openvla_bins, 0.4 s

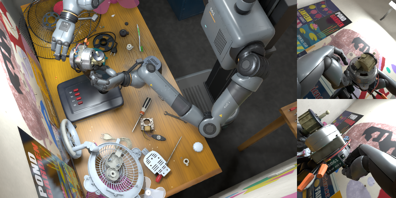R -329 -160 1126, -31 77 56, -9 57 -82, 0, tips 16 38 123, 24 52 123, 6 53 124, -14 43 56. L -221 -110 1132, -87 -45 -19, 21 -71 67, 6, tips 17 -30 107, 25 -62 109, 6 -44 74, -13 -40 66. Base. Camera 1384, 4 -38 -93

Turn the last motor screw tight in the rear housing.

127 127 128 128 131 128 40 128 120 129 129 136 129 128 135 128 128 127 133 128 128 128 128 128 128 17 128 128 128 128 128 128 128 128 128 128 128 128 128 128 128
